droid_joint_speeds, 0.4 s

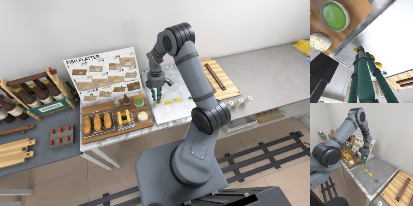R joints 42 -56 48 100 -10 50 -92, 500 -8 57, -19 0 -98, 98 1 -19, 26. Torso joints 861. Base. Camera 8 149 802, 53 -15 -84, -27 -96 0

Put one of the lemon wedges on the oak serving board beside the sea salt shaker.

[-0.39, 0.14, -0.34, -0.27, -0.19, 0.72, 0.04, 0.84, 0.000, 0.000, 0.000, 0.000]
